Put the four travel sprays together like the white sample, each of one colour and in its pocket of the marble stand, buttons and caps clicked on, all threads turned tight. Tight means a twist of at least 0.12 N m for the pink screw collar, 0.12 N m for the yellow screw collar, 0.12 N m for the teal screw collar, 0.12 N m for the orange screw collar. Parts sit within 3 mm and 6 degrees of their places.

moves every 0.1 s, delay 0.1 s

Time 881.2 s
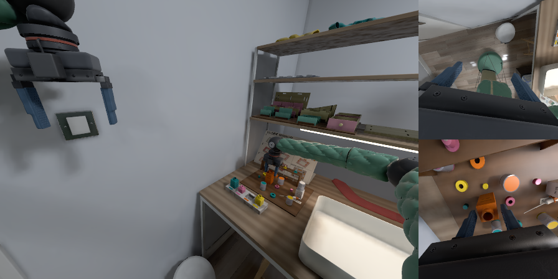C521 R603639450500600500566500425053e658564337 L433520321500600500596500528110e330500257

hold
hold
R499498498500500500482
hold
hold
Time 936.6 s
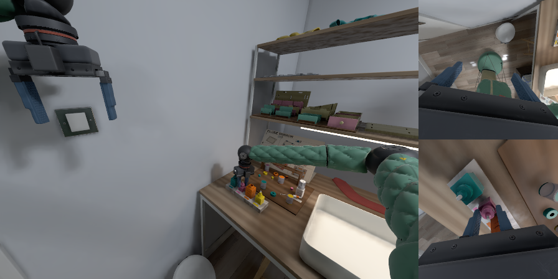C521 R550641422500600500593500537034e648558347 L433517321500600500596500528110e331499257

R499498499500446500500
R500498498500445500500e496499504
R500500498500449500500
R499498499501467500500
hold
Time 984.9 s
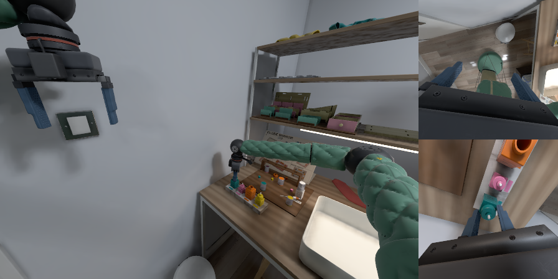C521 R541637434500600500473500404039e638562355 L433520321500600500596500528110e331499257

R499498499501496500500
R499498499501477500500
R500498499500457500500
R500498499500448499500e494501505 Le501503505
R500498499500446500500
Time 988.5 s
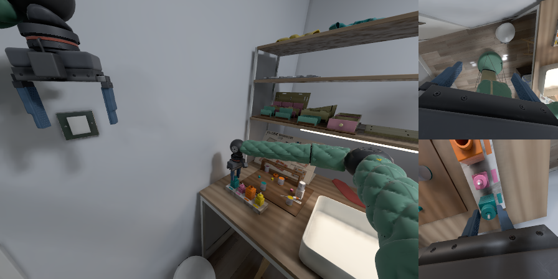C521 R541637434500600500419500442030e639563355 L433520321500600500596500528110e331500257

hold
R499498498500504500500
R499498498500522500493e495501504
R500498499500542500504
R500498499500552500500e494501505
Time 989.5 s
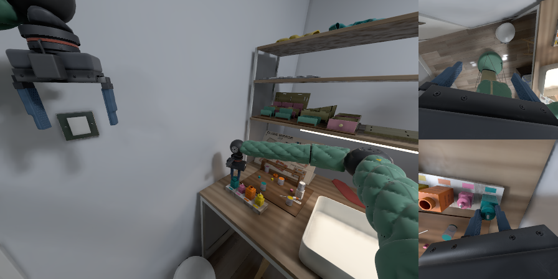C521 R541637434500600500417500556030e638563355 L433521321500600500596500528110e331500257

R500498499500555500500e494501505
R500499499500555500500
R499498499500554499500e494501505
R500498499500555499500
R499498499500555500500e495501505
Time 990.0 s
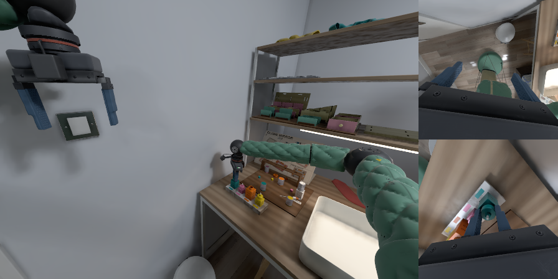C521 R541637434500600499503501600030e638563355 L433521321500600500596500528110e331500257

R500499499500554500500
R500498499500554499500e495501505
R500498499500555499500
R499498499501555499500e495501505
R500499499501554499500
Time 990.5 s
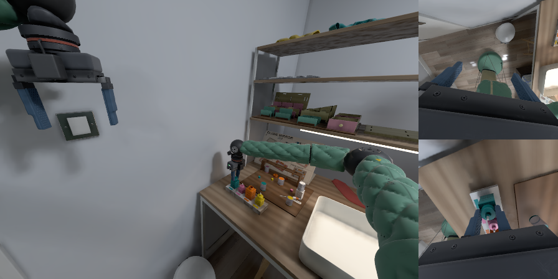C521 R541638434500600499585501552030e638563355 L433521321500600500596500528110e331500257

R500498499501554500500e495501504
R500498499500554500500
R500498499500555500500e494501505
R500499499500555499500
R500498498500554499500e494502505
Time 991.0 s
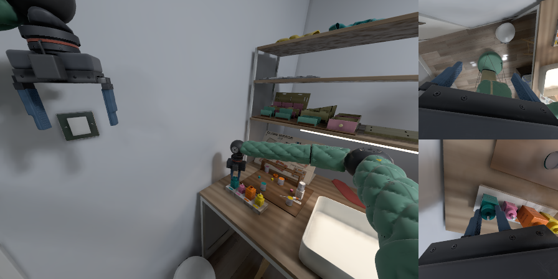C521 R541638434499600500590501457030e639563355 L433521321500600500596500528110e331500257

R500498498500555499500
R500498498500555500500e494501505
R500498498500554500500
R500498499499554500500e494501506
R500499499499551500500
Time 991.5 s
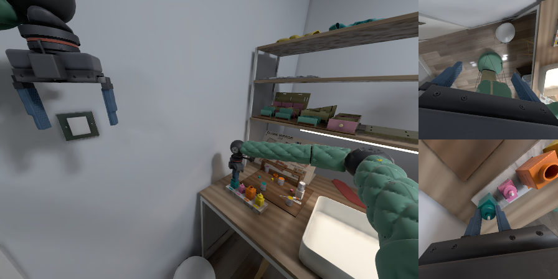C521 R541638434500600501512501401030e639563354 L434521321500600500596500528110e331500257

R499498499500532500500
R499498498500512499500
hold
hold
R500498499500499500510
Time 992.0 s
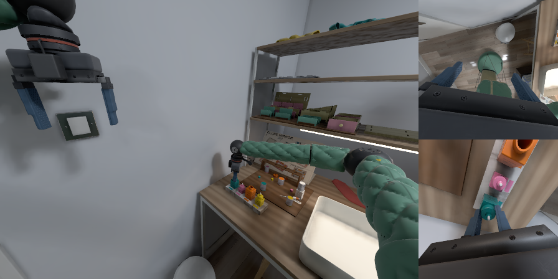C521 R541638434500600500473500404030e638563355 L433521321500600500596500528110e331500257

R500498499500499500508
R500498499500500500500
hold
R499498499500497500500
R499498498500479500500e494500505
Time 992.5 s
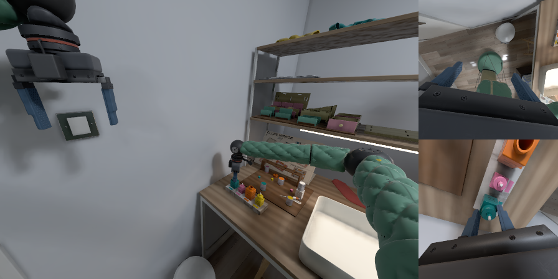C521 R541638434500600500474500404038e639563355 L433521321500600500596500528110e331500257

R499498498500460500500
R499498499500450500500
R500499499500449500500e495502505
R500498499501449500500
R499498499501449500500e495501505
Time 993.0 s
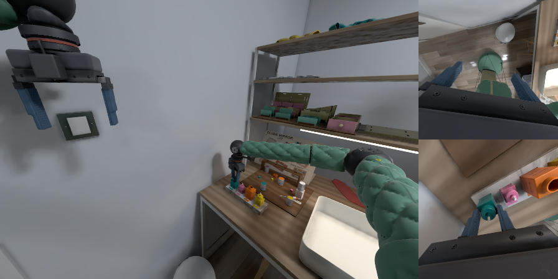C521 R541638434500600500548500412038e638563355 L433521321500600500596500528110e331500257

R499498498500449500500
R500498499500449500500e494501505
R500498499500450500500
R499498499500449500500
R499499498500449499500e494502505
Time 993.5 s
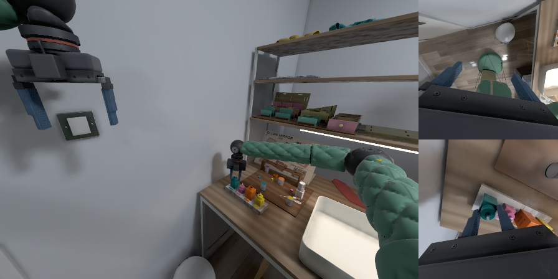C521 R541638434499600500599501487038e639563355 L433521321500600500596500528110e331500257

R500498499500450500500
R499497499500449500500e494501505
R500498499500448500500
R499498499501449500500e494501505
R500499499500452500500
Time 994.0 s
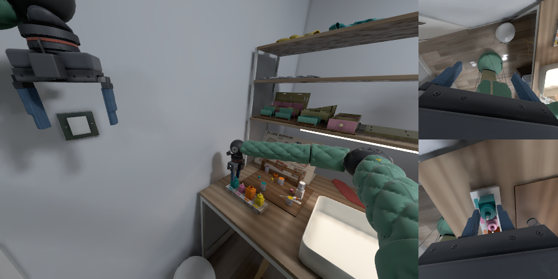C521 R541638434500600499569501572038e638563355 L433520321500600500596500528110e331500257

R499498498500469500500
hold
hold
hold
R500498499500500500486
hold
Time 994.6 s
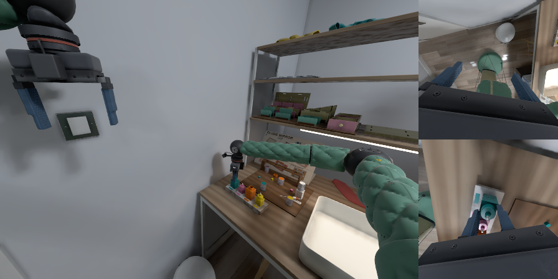C521 R541638434500600499539501592038e638563355 L433521321500600500596500528110e331500257

hold
hold
hold
hold
R499498499500510500493
R499498499500529500500e494501505
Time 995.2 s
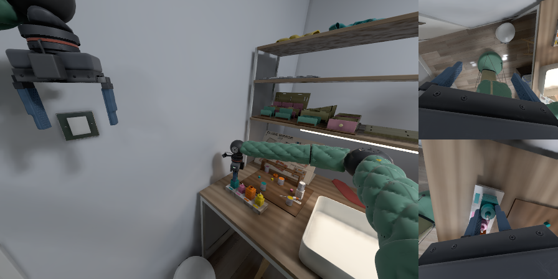C521 R541638434500600499540501592030e638563355 L433521321500600500596500528110e331500257

R499498499500543500500
R499498499500548500500e495501505
R500498499500549499500
R500498499501549499500
R500499499501548500500e495502504
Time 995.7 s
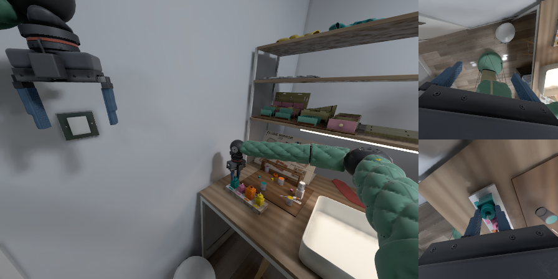C521 R541638434500600499593500536030e638563355 L433520321500600500596500528110e331500257

R500498499501548500500
R500498499500537500500
R500498499500518499500
R500498499500505499500
hold
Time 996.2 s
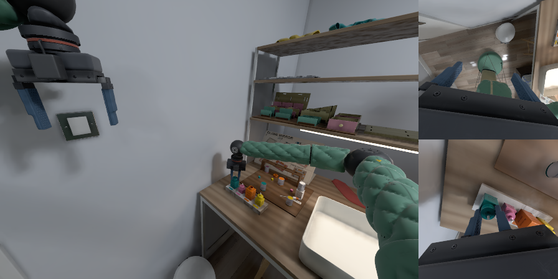C521 R541638434500600500597500476030e639564355 L433521321500600500596500528110e331500257

hold
R500500499500508500490e494500505
R500501499500517500500
R500500499500523499500
R500500499500526499500
